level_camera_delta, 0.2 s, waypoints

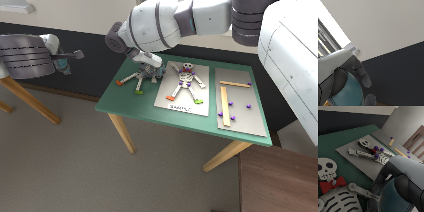R -26 475 526, 5 100 0, 100 -5 -7, 2, tips 24 42 132, 27 74 135, 9 56 79. L -371 326 444, -21 91 37, 44 42 -79, 8, tips 25 -38 133, 26 -79 136, 9 -54 93. Base. Camera 475, 0 81 59, 100 0 0

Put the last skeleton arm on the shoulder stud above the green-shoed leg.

R500499500500499502502t500498500i499502500m500500500 L501500500499500499499t500500500m500500500 B501500500
